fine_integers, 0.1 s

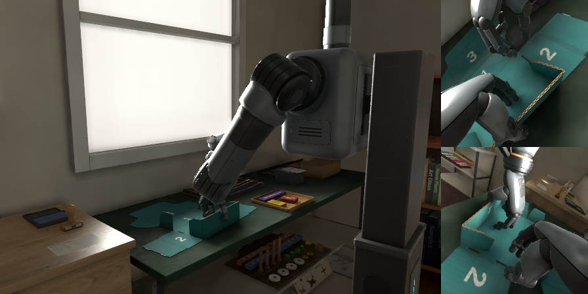R 574 -156 854, -18 -1 -98, -1 100 -1, 27, tips 17 25 123, 25 69 125, 6 69 125, -13 41 66. L 473 -55 832, -43 1 -90, -89 11 43, 47, tips 18 -16 124, 26 -79 125, 6 -80 125, -13 -40 67. Base. Camera -291 869 1296, 63 -76 -16, -77 -63 0
57419,-15584,85399,132,-29599,128,2721,1669,2512,12322,2548,6854,12472,560,6911,12517,-1315,4053,6589,47310,-5505,83182,18523,-20763,-4397,4749,1774,-1563,12377,2645,-7887,12487,560,-8037,12472,-1310,-4017,6665,0,0,0

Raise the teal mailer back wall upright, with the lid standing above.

60804,-15618,85244,113,-30267,136,2758,1669,2457,12359,2524,6817,12492,560,6849,12470,-1337,4084,6570,47406,-5267,81656,18594,-20395,-4997,3164,2343,-3299,12219,2727,-8679,12524,560,-8189,12571,-1314,-4027,6713,-10,0,2
